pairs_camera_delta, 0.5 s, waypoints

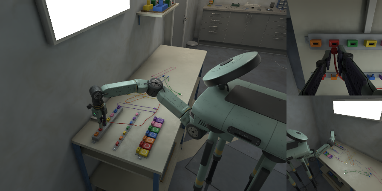R -266 186 1245, 1 82 58, 38 -54 75, 15. Base. Camera 1810, -1 -82 -57

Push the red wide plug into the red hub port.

position x=-8 y=-6 z=+1 rotation rx=-4.0 ry=-3.9 rz=+5.5 grip=-9 | base forward=+0 left=+0 turn_left=+0.0
